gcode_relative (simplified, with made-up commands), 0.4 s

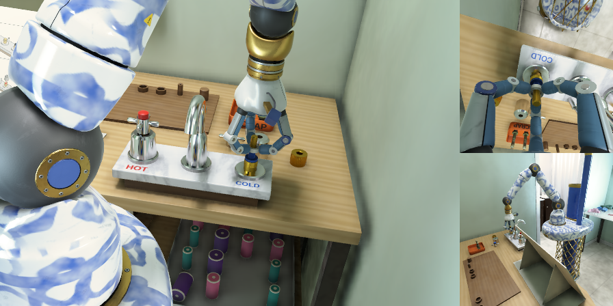R 444 -194 943, 0 1 -100, 26 96 1, 19, tips 0 -18 132, 15 9 132, -15 8 132. Base. Camera -282 -191 1372, 85 4 -52, 11 -99 10

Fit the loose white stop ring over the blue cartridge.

G91 G1 X0.2 Y0.3 Z-9.5 A0.0 B0.0 C0.0 S4.6
